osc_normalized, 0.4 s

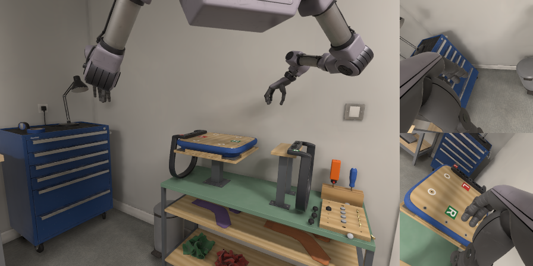R 477 -445 1234, 1 2 -100, 72 70 2, 50, tips 15 14 124, 23 80 126, 5 79 125, -14 80 121, -35 80 109. L 593 425 1233, 0 0 -100, -100 0 0, 96, tips 15 12 123, 26 -105 124, 5 -106 125, -16 -106 122, -40 -102 103. Base. Camera -571 241 1263, 95 -25 -17, -25 -97 2

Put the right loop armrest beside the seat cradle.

[0.000, 0.000, 0.000, 0.000, 0.000, 0.000, -0.05, 0.000, 0.000, 0.000, 0.000, 0.000, 0.000, 0.000, 0.000, 0.000, 0.000, 0.000, 0.000, 0.000, 0.000, 0.000, 0.000, 0.000, 0.000, 0.000, 0.000, 0.000, -1.00, 0.000, 0.000, 0.000, 0.000, 0.000, 0.000, 0.000, 0.000, 0.000, 0.000, 0.000, 0.000, 0.000, 0.000, 0.000, -0.397, -0.266, -0.009]
